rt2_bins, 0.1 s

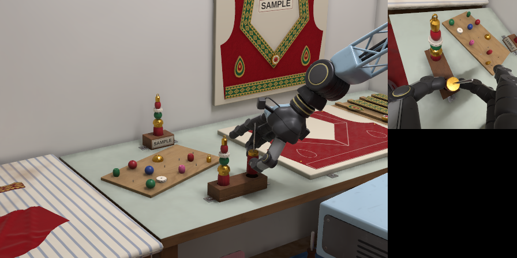R 736 -223 76, 47 43 -77, 81 -56 19, 24, tips 0 -26 158, 30 100 174, 0 21 160, -30 94 177. Camera -307 873 696, 71 -62 -34, -66 -76 0

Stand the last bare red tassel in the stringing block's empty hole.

0 128 128 125 128 128 128 240 128 128 128 128 128 128 128 128 128 128 128 128
